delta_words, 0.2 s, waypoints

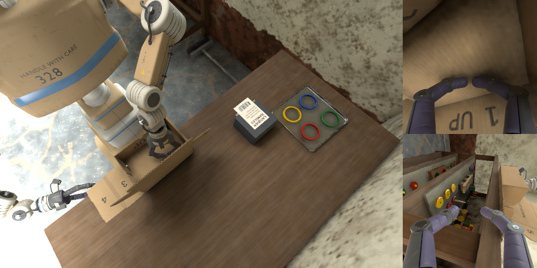R -461 825 94, 89 25 37, 20 -97 17, 35, tips 0 -26 146, 0 26 147. L -159 762 206, 3 96 -29, 97 5 24, 5, tips 0 11 130, 0 -11 130. Base. Camera 1585, -3 93 36, 100 3 0

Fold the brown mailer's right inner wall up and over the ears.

R right 15 down 1 near 17 tipaway 0 open 1t500500500i500500500 L down 7 open 1t500500500i500500500 B500500500
